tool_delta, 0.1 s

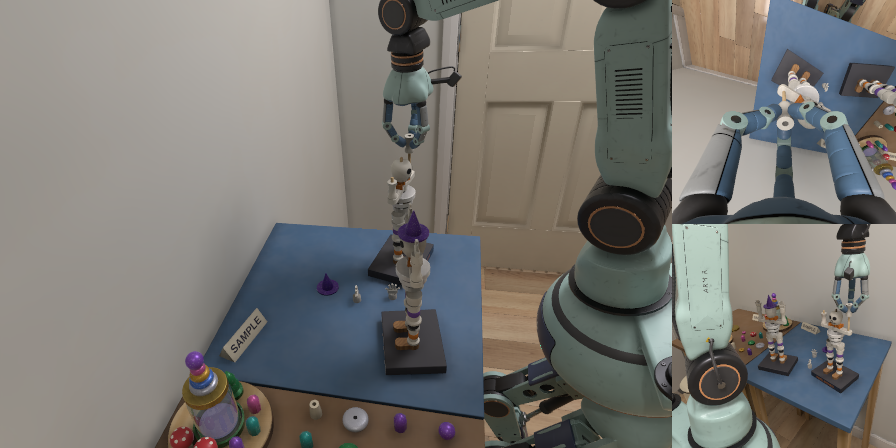R 113 450 897, 3 100 1, -46 2 -89, 9, tips 0 -11 147, 12 7 147, -11 7 147. Base. Camera 1549, -5 59 81, 100 8 0

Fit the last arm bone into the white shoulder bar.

R500499508500500500491t500504498i494496497m505498498
